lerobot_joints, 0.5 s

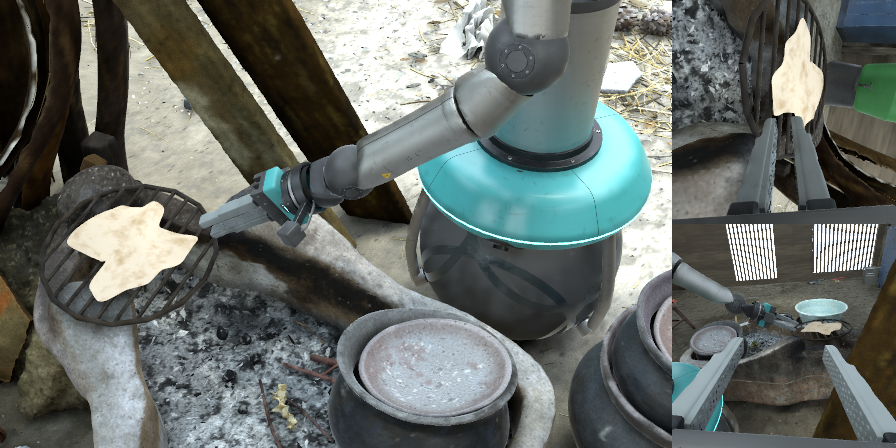R joints 13 32 -26 62 123 -83 76, 338 -94 563, 0 99 -13, 99 -2 -16, 80. L joints -12 16 2 62 41 8 -100, 366 360 382, 83 22 -51, 45 27 85, 14. Torso joints 22. Camera -155 1053 1148, 32 -67 -67, -91 -41 -2
{"right_j1.pos": 13.1, "right_j2.pos": 31.7, "right_j3.pos": -25.5, "right_j4.pos": 61.8, "right_j5.pos": 122.9, "right_j6.pos": -83.1, "right_j7.pos": 75.8, "right_grip.pos": 100, "left_j1.pos": -12.5, "left_j2.pos": 16.3, "left_j3.pos": 1.6, "left_j4.pos": 62.3, "left_j5.pos": 40.9, "left_j6.pos": 8.2, "left_j7.pos": -99.6, "left_grip.pos": 17, "t1.pos": 21.9}

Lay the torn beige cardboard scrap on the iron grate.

{"right_j1.pos": 13.1, "right_j2.pos": 31.7, "right_j3.pos": -25.5, "right_j4.pos": 61.8, "right_j5.pos": 122.9, "right_j6.pos": -83.1, "right_j7.pos": 75.8, "right_grip.pos": 100, "left_j1.pos": -31.5, "left_j2.pos": 5.9, "left_j3.pos": 16.2, "left_j4.pos": 93.9, "left_j5.pos": 36.4, "left_j6.pos": -6.0, "left_j7.pos": -104.6, "left_grip.pos": 90, "t1.pos": 22.0}
